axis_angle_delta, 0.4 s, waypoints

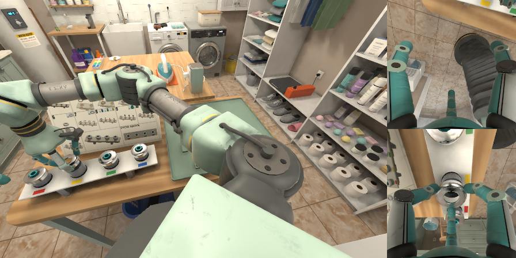R 566 -96 128, 0 0 -100, -24 97 0, 52, tips 0 -34 146, 29 17 146, -30 17 146. L 483 89 261, 0 0 -100, 0 -100 0, 142, tips 0 82 147, 71 -41 147, -71 -41 147. Base. Head -59 45. Camera 69 -70 557, 36 -61 -71, -86 -51 0

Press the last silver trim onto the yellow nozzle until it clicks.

right position: -0.2 -0.1 -1.1; rotation: 0.86 0.52 -0.05 0.5; gripper: 3.8; thumb: 0.0 1.6 -0.5; index: -2.0 -1.1 -0.8; middle: 2.0 -1.2 -0.8
left position: 0.0 -0.1 0.0
base: 0.0 0.0 0.0
